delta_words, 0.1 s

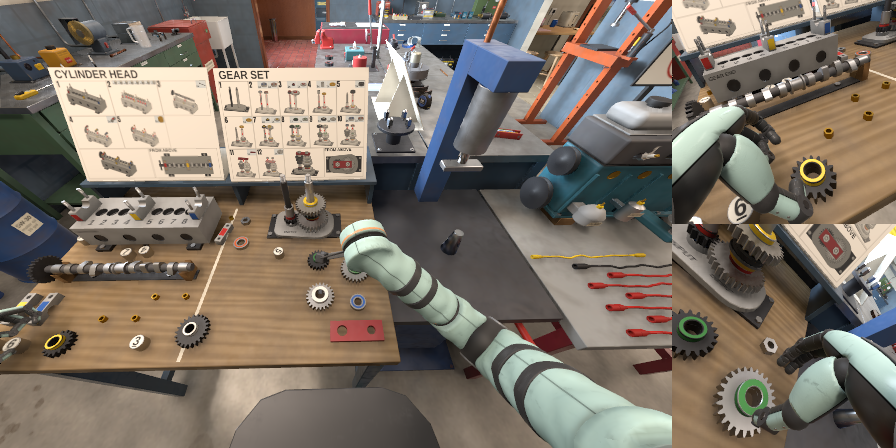R 53 478 315, 0 100 0, 15 0 99, 52, tips 13 7 105, 20 72 105, 6 72 105. L -620 496 131, 54 84 2, 2 1 -100, 29, tips 13 -11 91, 13 -68 92, 5 -37 62. Base. Head -1 41. Camera 549, 0 75 66, 100 0 0

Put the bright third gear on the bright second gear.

R right 0 close 1t500500500i500499500m500500500 L right 11 down 14 tipnear 1 close 1t500500500i500500500m500500500
